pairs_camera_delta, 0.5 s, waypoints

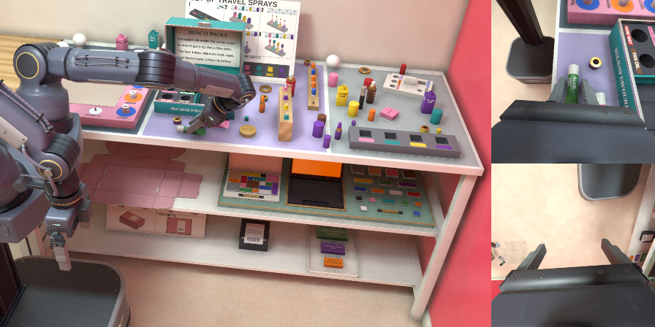R -354 166 1112, -5 79 61, 8 -60 80, 110. L -171 -118 1697, -73 47 50, 17 -59 79, 32. Base. Camera 1749, 5 -79 -61

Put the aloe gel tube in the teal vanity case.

R: position x=+0 y=+0 z=+0 rotation rx=+0.0 ry=+0.0 rz=+0.0 | L: position x=-6 y=+7 z=+6 rotation rx=+0.0 ry=+0.1 rz=+0.0 grip=-3
